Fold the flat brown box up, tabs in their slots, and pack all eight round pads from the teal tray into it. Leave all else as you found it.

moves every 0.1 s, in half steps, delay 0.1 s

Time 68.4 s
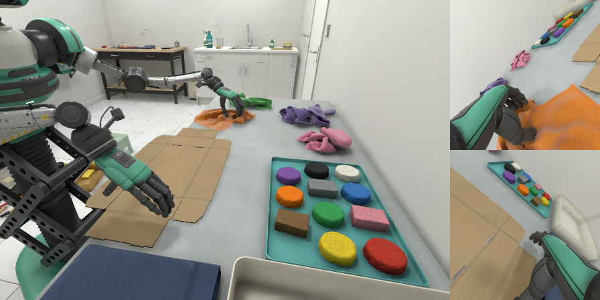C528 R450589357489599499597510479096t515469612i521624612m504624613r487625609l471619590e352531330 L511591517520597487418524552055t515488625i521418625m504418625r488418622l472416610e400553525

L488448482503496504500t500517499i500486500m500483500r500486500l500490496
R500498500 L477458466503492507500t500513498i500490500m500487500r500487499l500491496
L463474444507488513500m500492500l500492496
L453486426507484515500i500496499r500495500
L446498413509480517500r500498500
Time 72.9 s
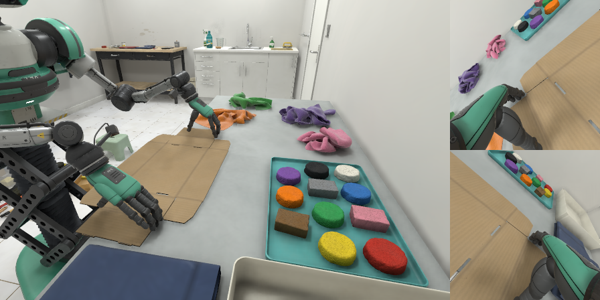C528 R443598359490600499596509474096t515469612i521623612m505620615r487625609l471619590e347534329 L479593472491599504404490526096t515512623i521394624m505397626r487393621l472396602e388571514

R491466561505496493500m499504498 L525460432486506501500m499496499
R489484580504492489500m500505498 L532476414484508499500
R489492588504492487500e509506504 L535482408481508498500
R489494592505492485500e514508508 L534482404479508496500e532466463
R490496594505492485500m500501500e516512511 L534484404479508496500e537454481
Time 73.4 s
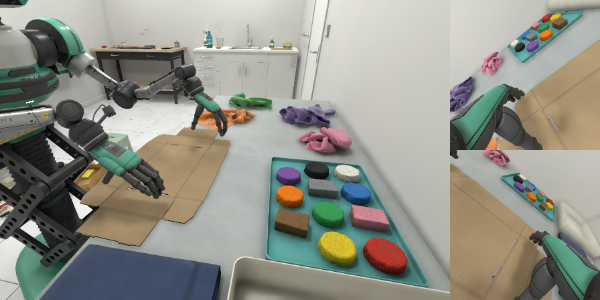C528 R441592374498600502598502479096t515469612i521623612m504624614r487625609l471619590e348533329 L485585455491599493405493532096t515512623i521394624m505394625r487393621l472396602e396564503

R487494592505492485500 L535482408481508496500e537444481
R487496592506492487500 L535484410479508498500e531450461
R487496592506492487500 L537484407479506498500e523452442
R488496586504492487500 L534486412481506496500e518452435
R494496554502496491500 L522490443487504496500e508466458
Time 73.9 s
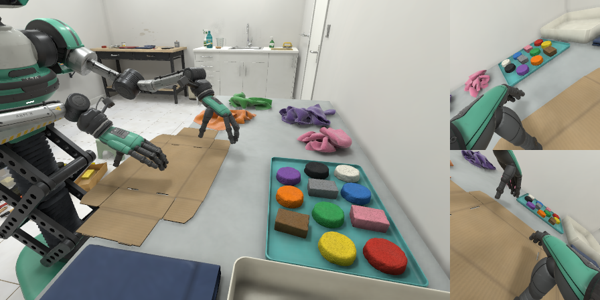C528 R438590401512599507598489486096t515469612i521623612m504625614r487625609l471619590e354538333 L495580427491597475408502540096t515512623i521394624m504394625r487393621l472396602e405551493

R496498521
L500500500
L500498502
hold
hold
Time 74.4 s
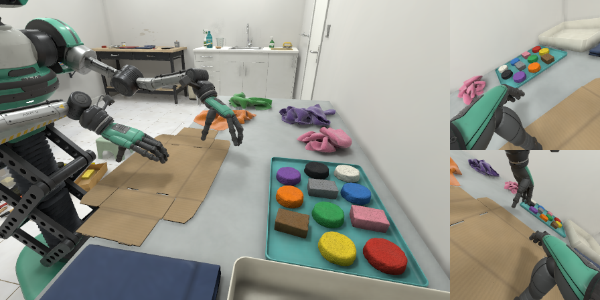C528 R438590406515599508598487487096t515469612i521623612m504625614r487625609l471619590e356539335 L497579422492596472409505541096t515512623i521394624m504394625r487393621l472396602e406547488

Re494516501
Re485540507
R500500502e480556514
Re477560519
Re476562523
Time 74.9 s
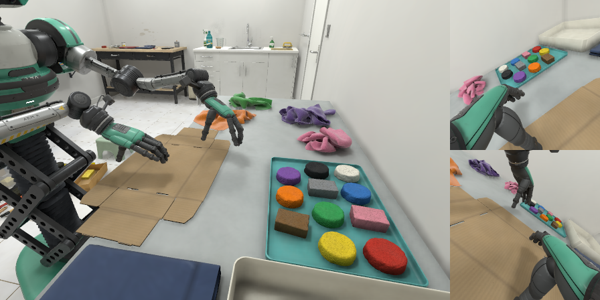C528 R438590406514599508598487487096t515469612i521623612m504625614r487625609l471619590e354546337 L497579422492596471409505541096t515512623i521394624m504394625r487393621l472396602e406547488

Re475564527
Re476564531
Re475564538
Re474564544
Re473562552
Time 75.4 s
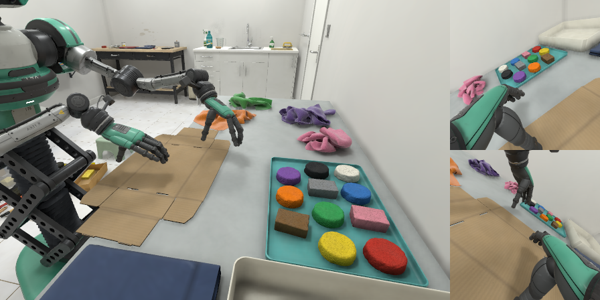C528 R438590406514599508598487487096t515469612i521623612m504625614r487625609l471619590e348562345 L497580422492596471409505541096t515512623i521394624m504394625r487393621l472396602e406547488

Re478548545
hold
R500500500
hold
hold
hold
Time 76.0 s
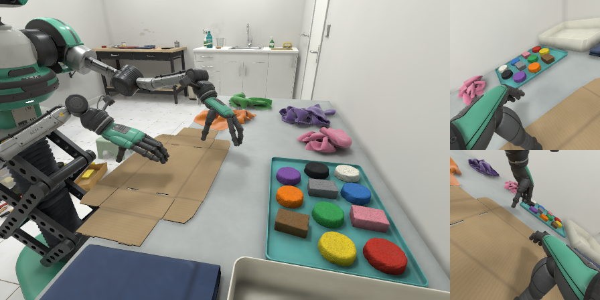C528 R438590406514599508598487487096t515469612i521623612m504625614r487625609l471619590e344572353 L497579422492596471409505541096t515512623i521394624m504394625r487393621l472396602e406547488

Lt509495502i500496499m500498500
Lt538472501i502485493m500491499r500495499l499499499
Lt558442486i503476486m500475493r498485494l497496497
Lt548418466i505471479m500463484r497475487l492488491
Lt508413453i504476479m500466480r496473483l490482485
Lt482438463m500483488r497483488l491484485
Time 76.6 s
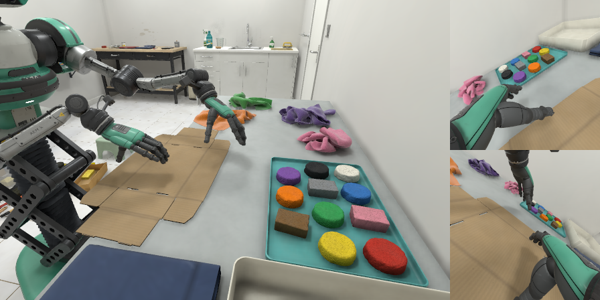C528 R438590406514599508598487487096t515469612i521623612m504625614r487625609l471619590e344572353 L497579422492596471409505541082t565473619i523377616m504376621r486383618l471396602e406547488

Lt482471482i501492491m500493493r498492493l494490488
Lt490492496i500501500m500499499l498497496
Li499520510m500512508r500505503l499500499
Lt501502503i498543510m500538515r502525512l502512508
Lt502504504i498549502m500554508r503546509l505532511
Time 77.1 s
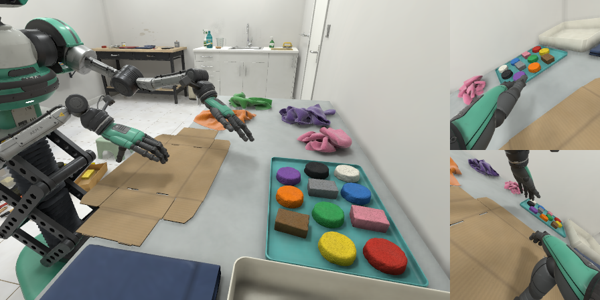C528 R438590406514599508598487487096t515469612i521623612m504625614r487625609l471619590e344572353 L497579422492596471409505541024t560398575i526366607m504353607r483362604l461379588e406547488

Li498535493m500544498r503548499l506543506
Lt501502502m500526495r502534491l505537495
Lt502502500m500510497r501516493
Lt502502501i500502498m500506497l501508495
hold
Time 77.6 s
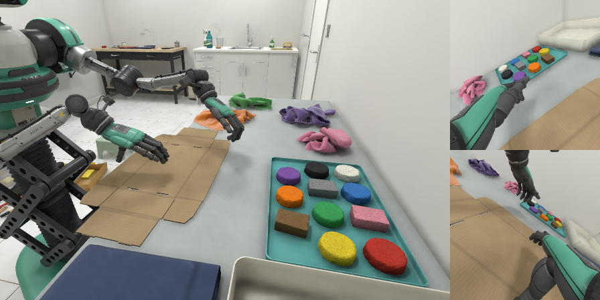C528 R438590406514599508598487487096t515469612i521623612m504625614r487625609l471619590e344572353 L497579422492596471409505541000t562402579i523418607m504412614r487420606l468429593e406547488

R498514500
R496536503502500498500
R496544501500500492500 L498500500
R496536501499502484500 L496502501t500500499
R494524499498502480500 L496514501
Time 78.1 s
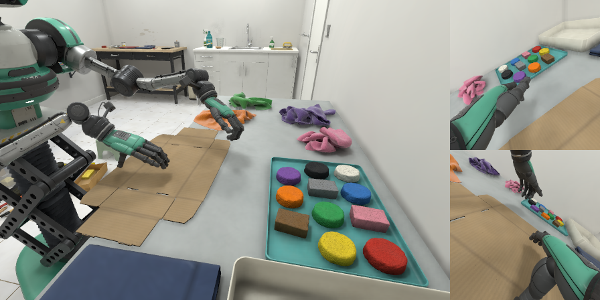C528 R438596406517598509598484487096t515469612i521623612m504625614r487625609l471619590e340573353 L497579422492596471409505541000t564404580i523419605m504415611r487422606l468431592e406547488

R494514501498502478500 L496530501
R496506501499502482500 L498550500
L498562500
R500500500499500496500t500500499 L496564501
L493558503
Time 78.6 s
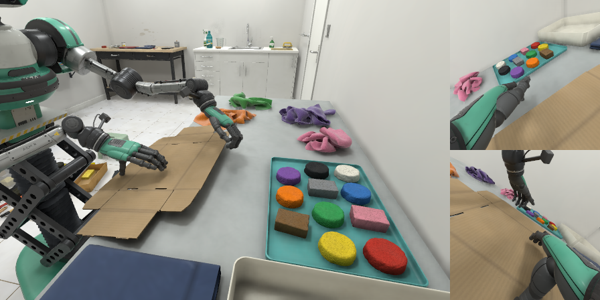C528 R437599406531595507594470486096t515469612i521623612m504625614r487625609l471619590e333575353 L496589422492596472409505541000t564404579i523419605m504415611r487422606l468431592e405550488

R500500500 L483540505
Rt500501500 L469524508
L459510510
L456504513e475544541
R498496500501500506500t500499500 L467500510e485528536
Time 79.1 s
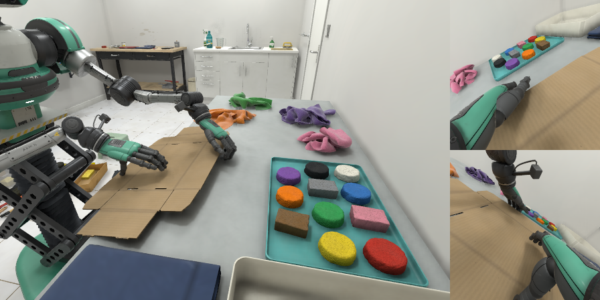C528 R437599406532595507594469486096t515469611i521623612m504625614r487625609l471619590e333575353 L490598424492596471409505541000t564404579i523419605m504415611r487422606l468431592e400559492

R498494502501498514500t500499500 L484500503
R498492502503498524500t500500501
R496490503504498530500
R495488505505496534500 L500498500
R495488507503496534500
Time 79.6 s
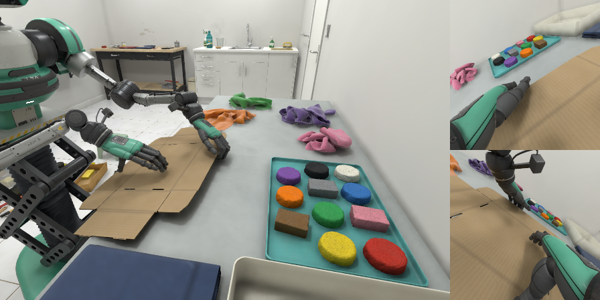C528 R436598406517598509598484487096t515469612i521623612m504625614r487625609l471619590e339574353 L486599425492596471409505541000t564404579i523419605m504415611r487422606l468431592e398562496

R497494505502496530500
R497500505503496526500
R498512502503498518500
R498520502
R498532500499500504500 Li500501499
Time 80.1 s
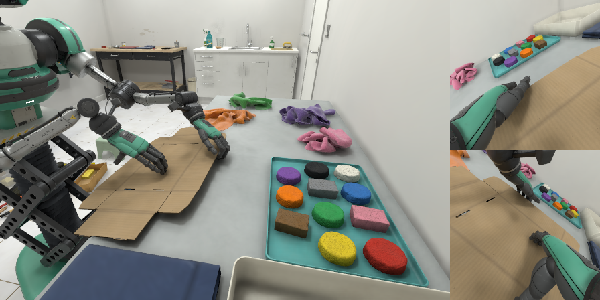C528 R435597408493599512599508490096t515469612i521623612m504625613r487625609l471619590e348572356 L486599425492596472409505541000t564404579i523419605m504415611r487422606l468431592e398562496

R498540500m501498501
R498538500m501498502
Rm501497503
Rm501496505
Li501501499
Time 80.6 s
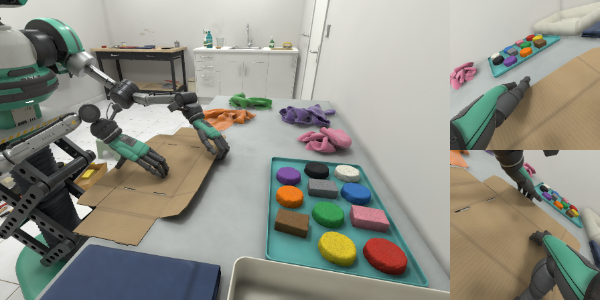C528 R435601408496599510599505489096t515470612i521623612m504627610r487625609l471619590e346573357 L486599425492596472409504541000t564404579i523420605m504415611r487422606l468431592e398562496

Rm501495506 Li501501498
R498526498m501495506 L491484504
R498530498m501494506 L473470509e491514536
R496532499 L461462512e486518543
L456464513500500500500e483518538
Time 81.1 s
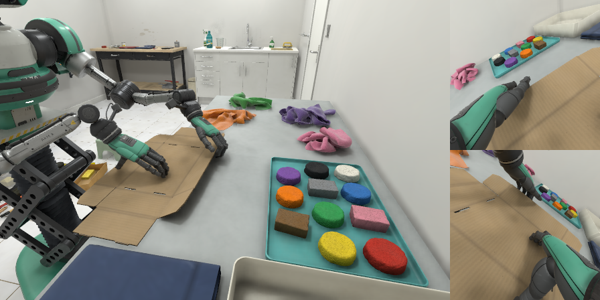C528 R435601408497599510599504489096t515470612i521623612m504626612r487625609l471619590e346573356 L483596426492596472409505541000t564404579i523418605m504415611r487422606l468431592e397563499

Rm501494506 L453472511i500504499l500501499e480520534
L449480512i500504499
Rm501494507 L445490513i500504499
Rm501493507 L446498515i500504499l501502499
L449510512i500504499l501503499
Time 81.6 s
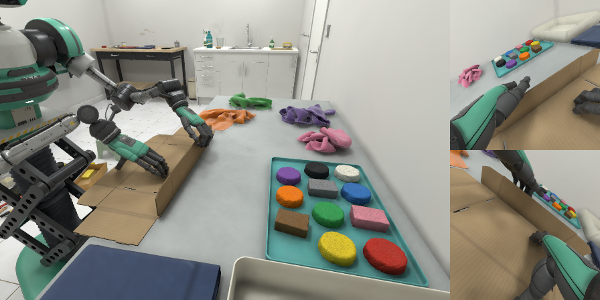C528 R435601408498599510599503489096t515470613i521623612m504626612r487625609l471619590e345573356 L470589429493596471409505540000t564404579i523419605m504415611r487422606l468430592e392569508

L457520510
L469522508
Rm500492506 L481520506i500500501l500503499
L489518504i500498501
L494516503i500497501r500504499
